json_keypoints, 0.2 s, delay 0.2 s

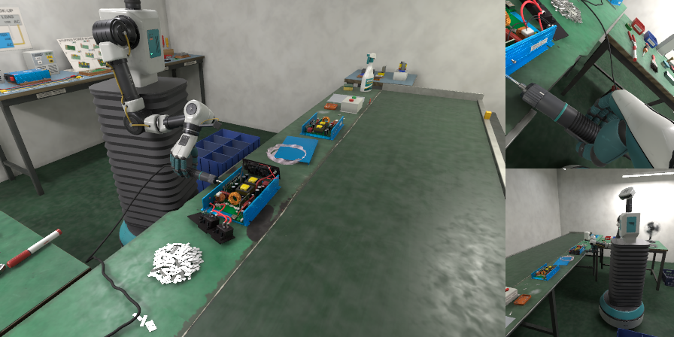R 373 -341 23, 2 7 -100, -21 -98 -7, 33, tips 15 19 124, 21 66 126, 4 67 126, -12 67 122, -27 64 109. Base. Camera 864 -1184 556, -25 84 -48, 96 28 0
{"arm": {"points": [371.1, -349.1, 142.3, 378.7, -315.5, 24.4, 367.5, -367.1, 20.8], "thumb": [14.9, 18.7, 124.3], "index": [20.9, 66.5, 125.6], "middle": [4.1, 66.7, 125.7], "ring": [-12.4, 66.7, 121.6], "little": [-27.5, 63.8, 109.3]}, "base": [0.0, 0.0, 0.000]}

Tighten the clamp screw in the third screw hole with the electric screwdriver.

{"arm": {"points": [371.0, -349.1, 143.9, 377.1, -322.8, 25.4, 369.1, -359.7, 22.9], "thumb": [14.9, 49.7, 115.3], "index": [20.3, 51.8, 121.0], "middle": [4.5, 59.6, 122.9], "ring": [-12.2, 61.5, 120.3], "little": [-26.8, 61.4, 108.8]}, "base": [-0.1, -0.2, 0.000]}
